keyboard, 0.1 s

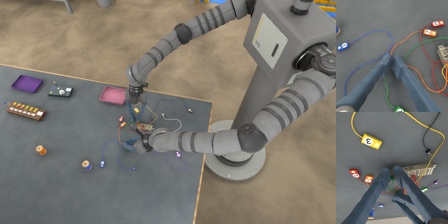R -178 992 603, -10 90 -41, 97 0 -23, 6. L -211 997 472, -70 67 25, 52 23 82, 2. Camera 1016, -1 84 55, 100 2 0

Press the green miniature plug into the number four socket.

L> w3 z5
